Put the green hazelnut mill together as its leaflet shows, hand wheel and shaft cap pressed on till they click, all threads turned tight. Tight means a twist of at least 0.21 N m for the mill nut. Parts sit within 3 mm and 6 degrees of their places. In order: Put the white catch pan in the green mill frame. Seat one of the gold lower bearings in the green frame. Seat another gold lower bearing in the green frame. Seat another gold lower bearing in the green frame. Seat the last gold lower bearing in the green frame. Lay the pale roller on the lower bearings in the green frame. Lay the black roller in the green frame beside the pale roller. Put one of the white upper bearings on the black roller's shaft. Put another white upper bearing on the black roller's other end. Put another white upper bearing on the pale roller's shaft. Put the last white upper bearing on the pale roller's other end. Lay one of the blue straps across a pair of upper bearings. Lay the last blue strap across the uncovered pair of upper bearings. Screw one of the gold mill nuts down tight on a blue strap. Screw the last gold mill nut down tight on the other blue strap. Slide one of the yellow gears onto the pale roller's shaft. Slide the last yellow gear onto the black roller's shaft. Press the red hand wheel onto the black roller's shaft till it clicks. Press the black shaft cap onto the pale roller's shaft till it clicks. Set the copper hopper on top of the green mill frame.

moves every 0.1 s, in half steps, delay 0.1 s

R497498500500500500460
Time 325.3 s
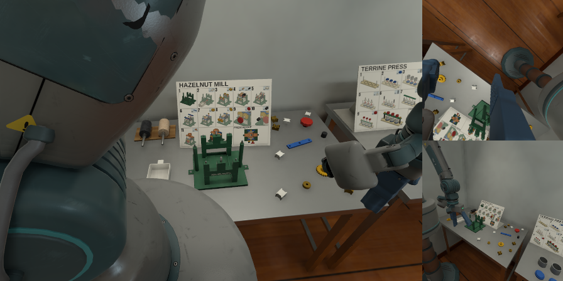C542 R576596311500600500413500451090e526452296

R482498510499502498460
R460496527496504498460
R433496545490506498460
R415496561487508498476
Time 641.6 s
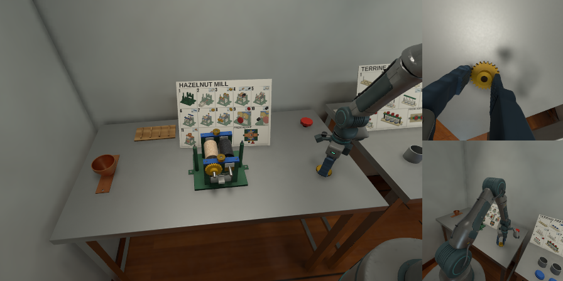C542 R616676403500600500564499577043e619530353

R499502498500500500460
R500502497500500500490
R496494493497494500490
R492478485495482497490
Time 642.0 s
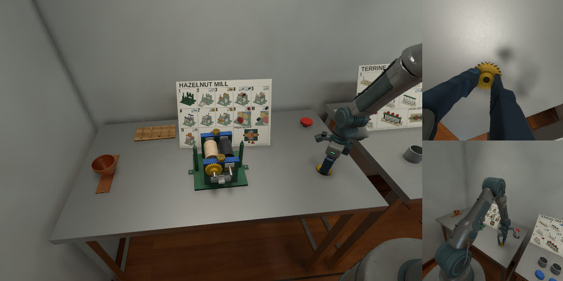C542 R616676403501600501564499577025e619530353

R482468471489462494500
R473470452482440489500
R467478441477426489500
R468480443474420486500
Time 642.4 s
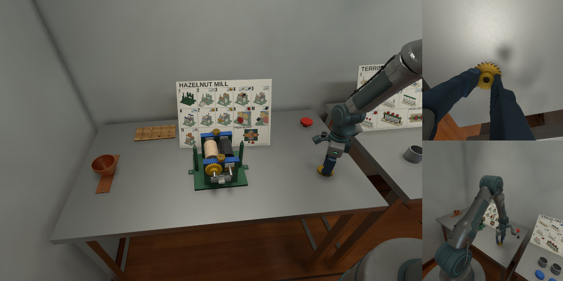C542 R613671397506600494542503591025e615527349

R472480447474420486500
R476480449471420485500
R482482452471422485500
R487482458471422485500
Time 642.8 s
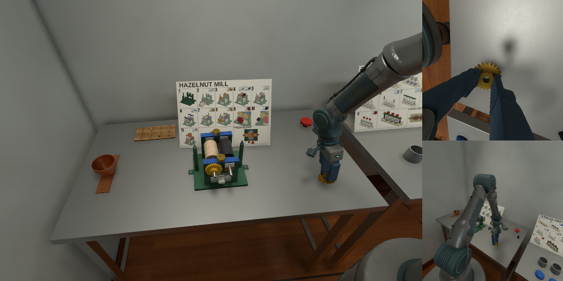C542 R606667385526595483480523595025e603526346

R491480463471424483500
R492480470470424481500
R492480475469424480500
R493480483469424480500
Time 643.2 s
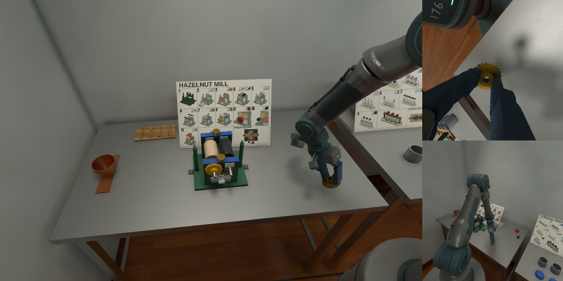C542 R604663378548586485438546563025e593527342

R491478487469426477500
R489478494470426475500
R486478499469426474500
R481478503469426471500
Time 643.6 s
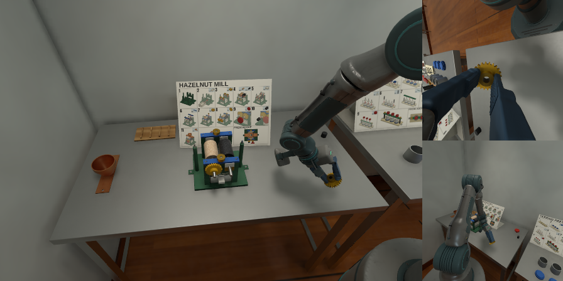C542 R602660376565576496426565518025e585528339

R475478508469428468500
R468478512471430467500
R462478515471430464500
R455478516474430461500
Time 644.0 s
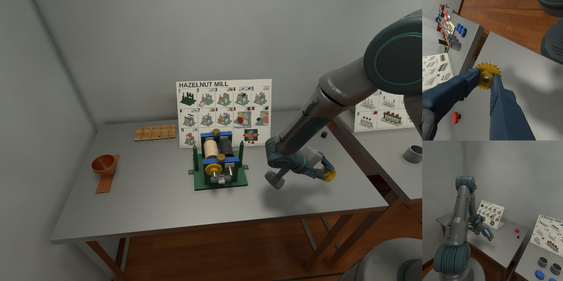C542 R596656378577561519447578467025e574531335

R448476517474432459500
R439476516476434457500
R431476513480434456500
R424478508483436456500
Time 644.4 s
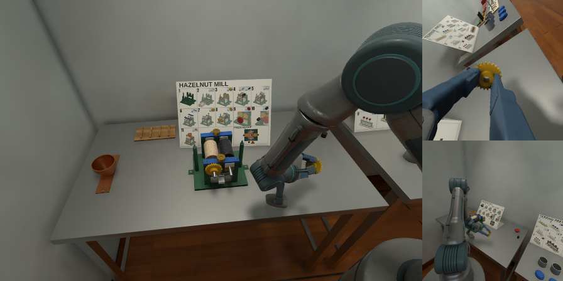C542 R585651382576544548496577436025e564535328

R416478505486438454500
R412478500489440454500
R408478493492442454500
R403478487494444454500
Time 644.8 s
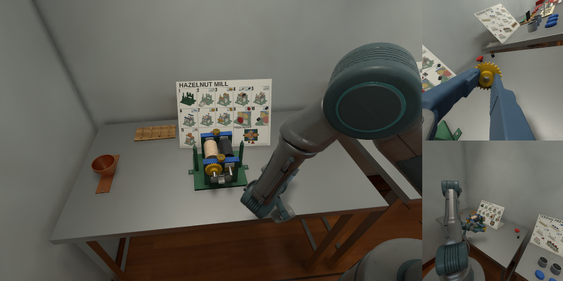C542 R567647383559527576549562439025e554539319

R399484479499446453500
R398492472502448453500
R398500462506450455500
R398508454507450457500
